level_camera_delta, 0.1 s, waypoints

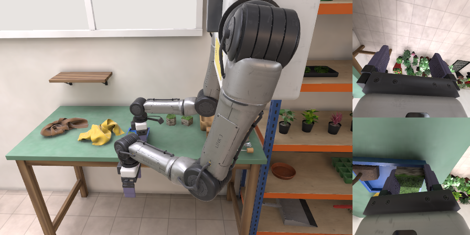R -186 670 1080, 0 100 0, 21 0 -98, 55. L -175 656 726, 0 100 0, -7 0 -100, 94. Base. Camera 710, -1 46 89, 100 2 0

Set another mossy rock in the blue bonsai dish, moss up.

R500501500500500500484 L500500500 B500500500
